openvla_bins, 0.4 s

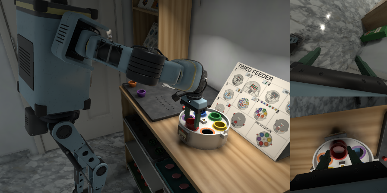R 204 108 966, 2 89 46, -50 -39 77, 53. L -617 291 1580, -58 81 13, -77 -59 25, 110. Base. Camera 1454, -1 -88 -47

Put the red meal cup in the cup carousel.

128 139 134 128 128 128 108 128 128 128 128 128 128 255 128 128 128
